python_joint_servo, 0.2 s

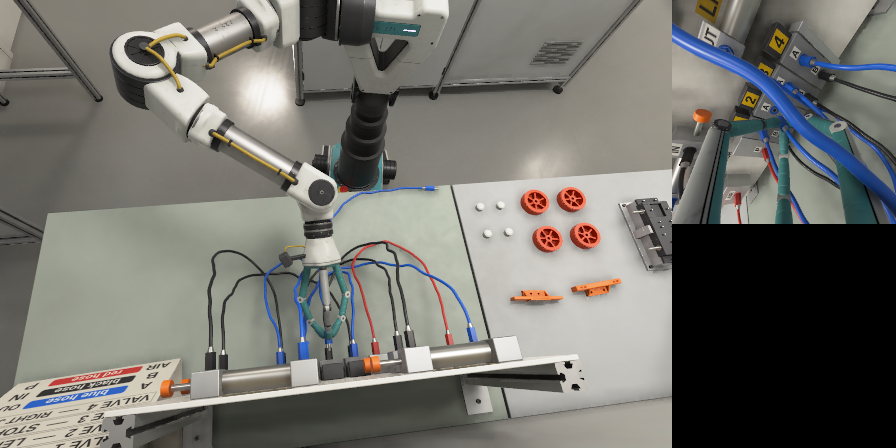R joints 113 42 -116 115 -154 55 94, 723 -98 118, 88 17 -44, -43 -7 -90, 7, tips 0 -11 197, 9 5 198, -8 5 198. Torso joints 291. Base. Camera 797 -125 904, -38 3 -93, -6 100 6
arm.servo_j([1.977, 0.738, -2.022, 2.015, -2.682, 0.951, 1.642])
arm.gripper.move(0.007)
arm.move_thumb(0.000, -0.011, 0.197)
arm.move_index(0.009, 0.005, 0.198)
arm.move_middle(-0.008, 0.005, 0.198)
torso.move(0.291)
base.move(0.000, 0.000, 0.000)

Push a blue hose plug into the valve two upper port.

arm.servo_j([1.976, 0.739, -2.022, 2.015, -2.684, 0.951, 1.644])
arm.gripper.move(0.060)
arm.move_thumb(0.000, 0.022, 0.181)
arm.move_index(-0.037, -0.021, 0.169)
arm.move_middle(0.038, -0.022, 0.168)
